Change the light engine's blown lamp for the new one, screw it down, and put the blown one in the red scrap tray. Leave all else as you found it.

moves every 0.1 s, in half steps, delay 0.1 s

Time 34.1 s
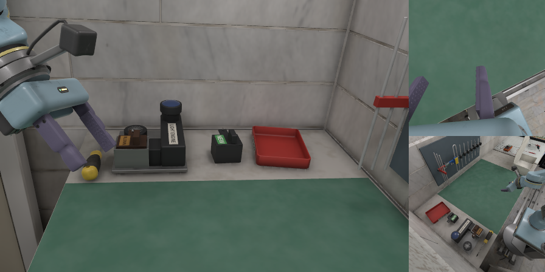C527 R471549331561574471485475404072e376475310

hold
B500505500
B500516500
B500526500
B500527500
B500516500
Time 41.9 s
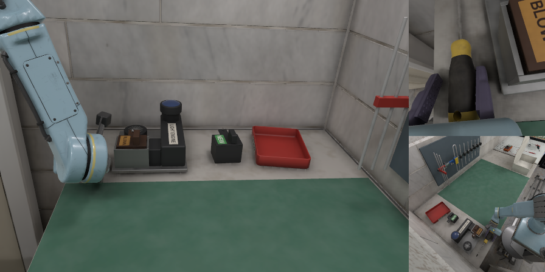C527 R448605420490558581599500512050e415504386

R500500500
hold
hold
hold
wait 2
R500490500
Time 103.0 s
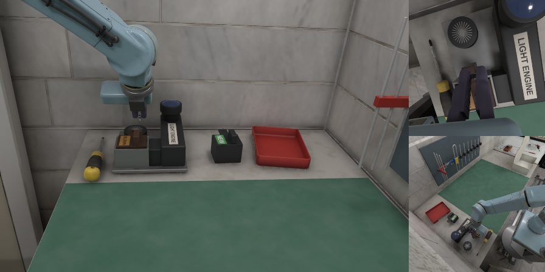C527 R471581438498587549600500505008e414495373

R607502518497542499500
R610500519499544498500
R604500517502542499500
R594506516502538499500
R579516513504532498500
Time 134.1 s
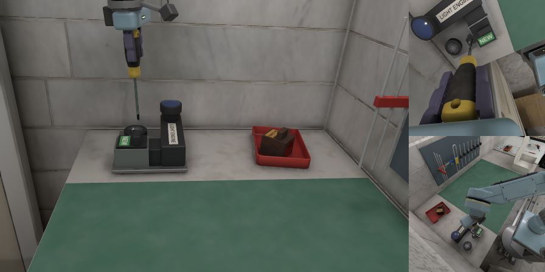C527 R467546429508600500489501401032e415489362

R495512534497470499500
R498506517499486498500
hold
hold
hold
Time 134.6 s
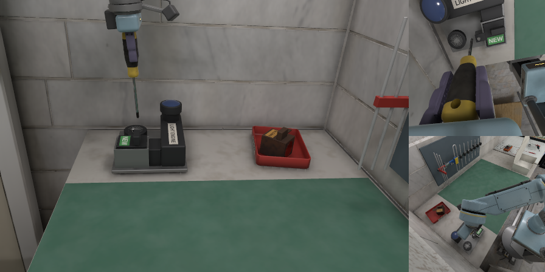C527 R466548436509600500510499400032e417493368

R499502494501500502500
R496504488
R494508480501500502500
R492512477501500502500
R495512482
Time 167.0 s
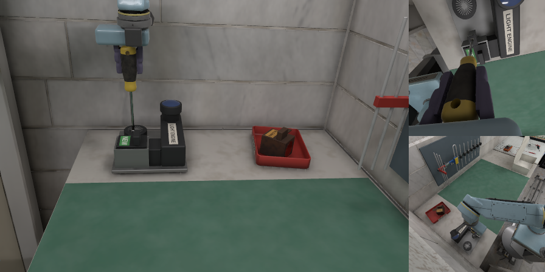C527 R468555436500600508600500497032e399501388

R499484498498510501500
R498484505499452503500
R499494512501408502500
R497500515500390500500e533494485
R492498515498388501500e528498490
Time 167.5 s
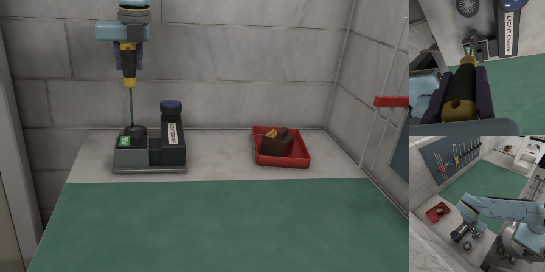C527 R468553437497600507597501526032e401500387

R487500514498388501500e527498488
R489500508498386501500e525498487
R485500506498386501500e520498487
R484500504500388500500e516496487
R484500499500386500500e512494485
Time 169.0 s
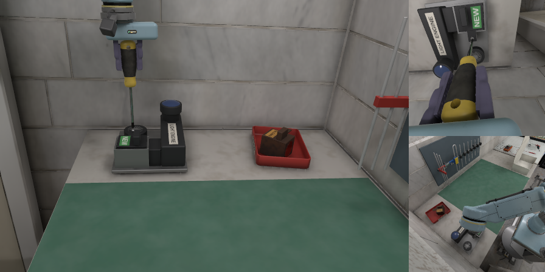C527 R460553433503600492406501466032e412493372

R512498489500390500500
R514500493498394501500
R515500494500396500500e510494481
R510500497501424502500
R504498500500468500500
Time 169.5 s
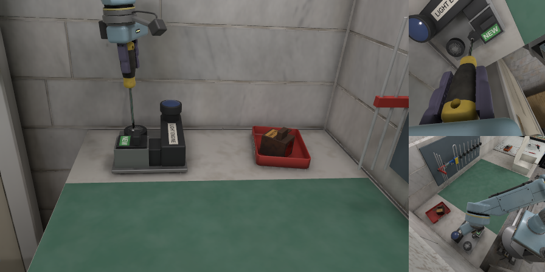C527 R464553431508600499477501403032e415490365

R503500501500492500500
hold
hold
R500502500
R499508498
R499512498
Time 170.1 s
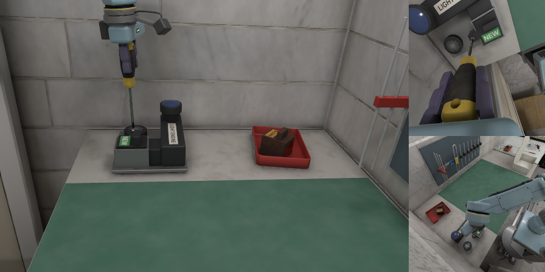C527 R464553431508600500485501401032e416490364

R499512498
R500508500
hold
hold
hold
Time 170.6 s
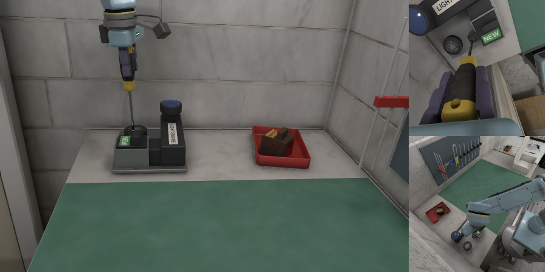C527 R464555431508600500485501401032e416490364

R494506501500544500500
R486506503500588500500
R486506507500606500500
R487506509500610500500
R489506510500610500500
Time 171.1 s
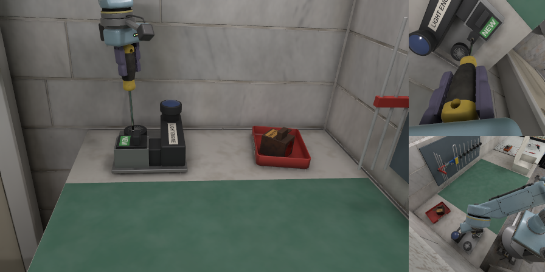C527 R462555432507600496438501422032e413491367

R491506514500612500500
R494506514501614502500e491516534
R497506515500618500500
R499506516500616500500
R504506516499616503500
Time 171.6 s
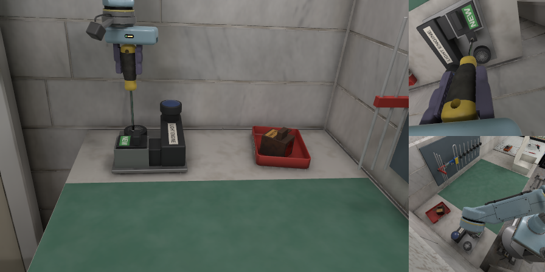C527 R460555435500600493401501516032e411494375

R507504514499618503500
R509506513500620500500
R512506510500618500500
R514504506499616503500e491514525
R517504502501616502500e487512523
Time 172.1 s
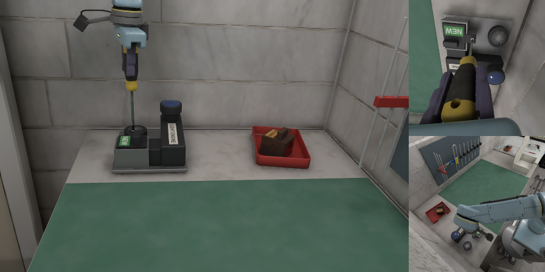C527 R462555439494600497469501595032e410498381

R515506499500618500500
R513504495498618501500
R513504491498616501500
R509504491498586501500
R504504495498540501500
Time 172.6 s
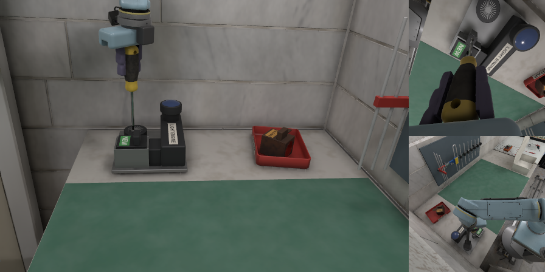C527 R466555438495600506570500571032e405500385

hold
R499504498
hold
R501504497499520503500
R503504494499552503500
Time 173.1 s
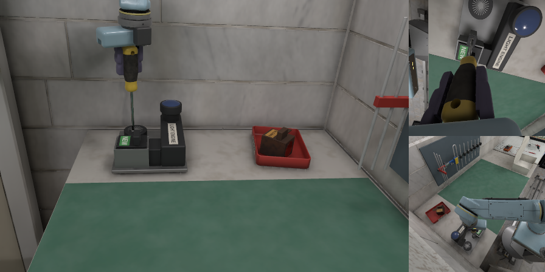C527 R467555438496600506581500558032e404500385

R503504489498572501500e475508518
R501504488498576501500
R501504488498578501500
R501504488499580503500
R500504491499560503500
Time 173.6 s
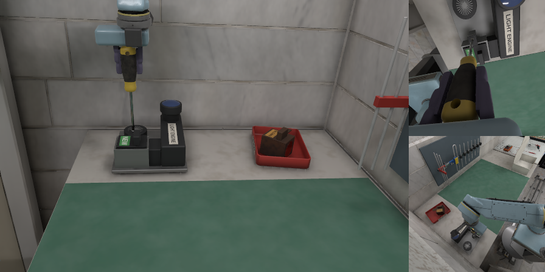C527 R468555436500600509600500501032e399501389

R497504495498528501500
hold
hold
R499504498497506504500
R498504496499522503500
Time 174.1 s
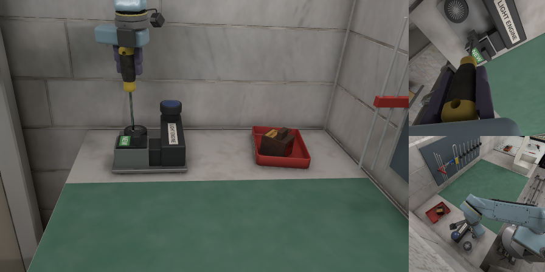C527 R468555434502600509597500476032e396502390

R497504495498540501500
R496502493498548501500
R496502493498546501500
R497502495499532503500
hold
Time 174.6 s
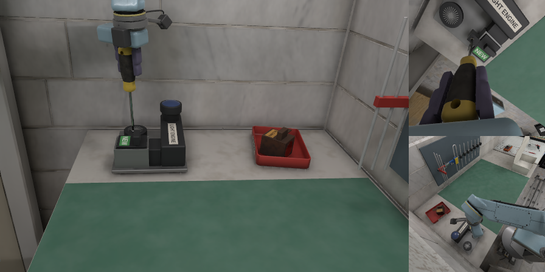C527 R468555433504600508586501448032e393503392

hold
hold
R498492501498496501500
R499482503498482501500
R502484508499444503500
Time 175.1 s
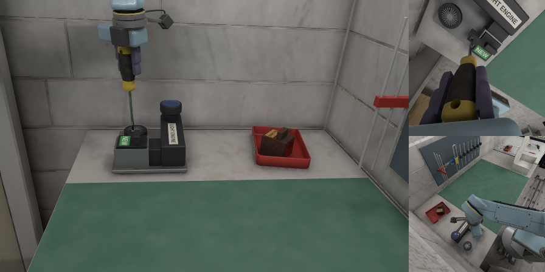C527 R467554433503600507585500447032e393504393

R505494513500406500500
R502500517500388500500e536488479
R497500515500386500500e536494483
R494502514498388501500
R491500514498388501500
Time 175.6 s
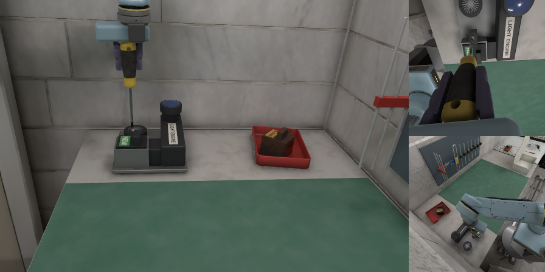C527 R467553437497600507594501535032e401500387

R488498511498386501500
R489500508498386501500
R485500506501386502500
R485500501500388500500
R483500498498386501500
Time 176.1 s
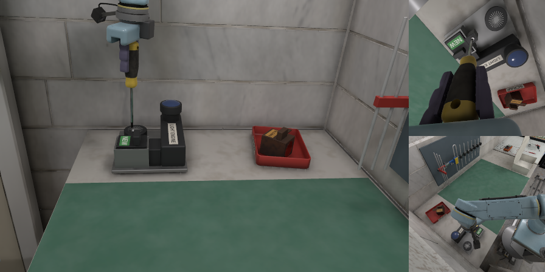C527 R464553439492600500514501599032e409499383

R484502495498386501500e503492489
R486502491500388500500e500488487
R489498488500388500500e499486480
R493498486500386500500
R494502485498386501500
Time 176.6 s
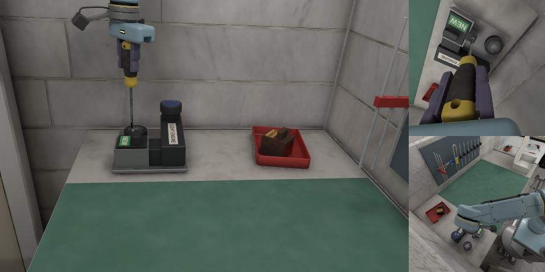C527 R460553437496600493419501559032e411497379

R498500483500386500500
R501500486500388500500
R506498486500388500500
R509500486500386500500
R511500487500390500500
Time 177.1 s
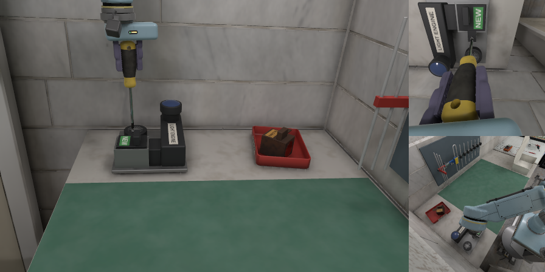C527 R461553433504600493410500457032e412493371

R511500490500396500500
R507500496500432500500
R504498498
R500498500500496500500
hold
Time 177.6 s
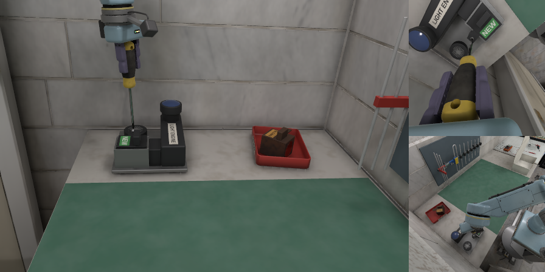C527 R462553431507600497452501412032e415491366

hold
R498504501
R497508504
R497512504
R498512501500502500500
R496506502500522500500
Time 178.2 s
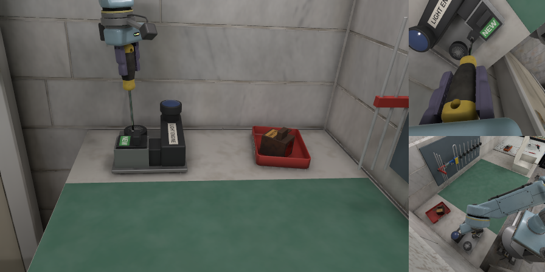C527 R462555432507600496452500412032e415491366

R495504503500546500500e490504515
R494504505501558502500
R493504504501560502500
R496504505500544500500
hold
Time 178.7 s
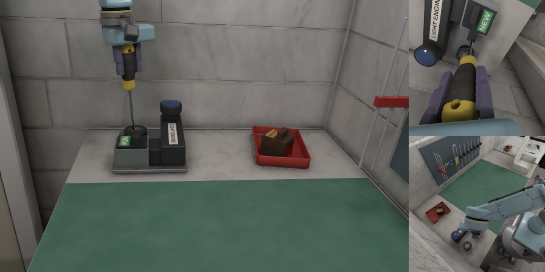C527 R460555433506600494422501438032e413492369

hold
hold
R501502497501500502500
R501500497501496502500
R501490497498496501500
R500478500
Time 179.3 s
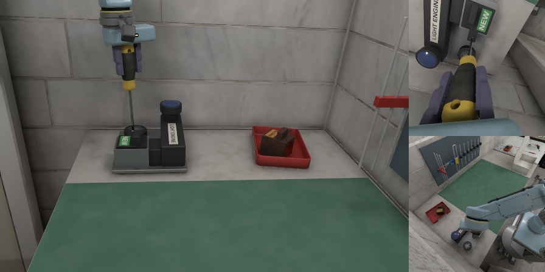C527 R460555433505600495421501439032e413491369

R500468500500502500500
R501464502502510504500
R500474504506534511500
R499492507508556516500
R497504508510568519500
